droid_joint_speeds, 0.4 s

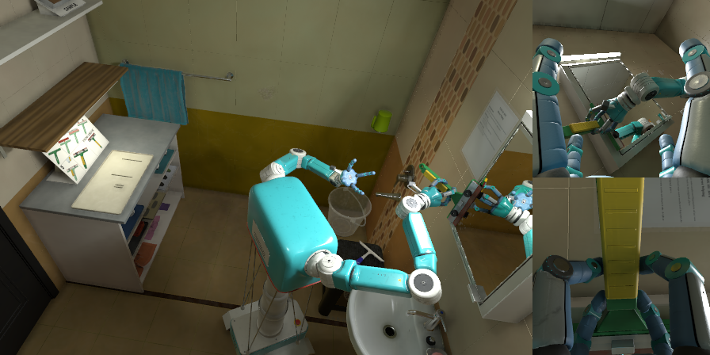R joints 105 72 -69 117 -148 64 -54, 558 -224 659, 99 12 4, 5 -71 70, 37, tips 0 -25 121, 25 0 122, 0 26 122, -25 0 121. L joints 53 49 -50 123 -130 -36 -60, 336 27 565, -11 -70 70, -99 6 -9, 126, tips 0 73 123, 73 0 123, 0 -73 123, -73 0 123. Torso joints 560. Base. Camera -511 -802 1541, 32 66 -68, 92 -37 7

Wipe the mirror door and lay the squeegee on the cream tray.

[0.01, -0.14, -0.01, -0.09, -0.05, 0.05, 0.01, 0.82, 0.000, 0.000, 0.000, 0.000, 0.000, -0.002, 0.000, 0.000, 0.000, 0.000, 0.000, 0.000, 0.00, 0.00, 0.00, 0.00, 0.00, 0.01, -0.01, 0.00, 0.000, 0.000, 0.000, 0.000, 0.000, 0.000, 0.000, 0.000, 0.000, 0.000, 0.000, 0.000, 0.000, 0.000, 0.000, 0.000]
